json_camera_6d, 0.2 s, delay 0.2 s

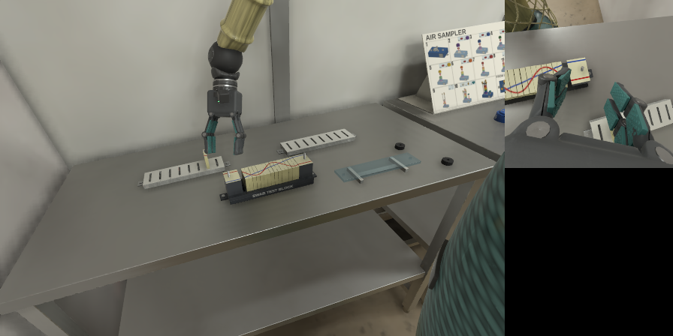R -75 -53 673, -3 99 12, -97 -6 23, 66. Base. Camera 457, -10 -82 -57
{"arm": {"position": [-0.075, -0.053, 0.673], "rotation": [-0.230, 0.113, -0.967, -0.973, -0.056, 0.225], "gripper": 0.066}, "base": [0.000, 0.000, 0.000]}

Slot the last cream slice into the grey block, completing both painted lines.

{"arm": {"position": [-0.100, -0.070, 0.703], "rotation": [0.430, -0.010, -0.903, -0.839, 0.366, -0.403], "gripper": 0.066}, "base": [0.000, 0.000, 0.000]}
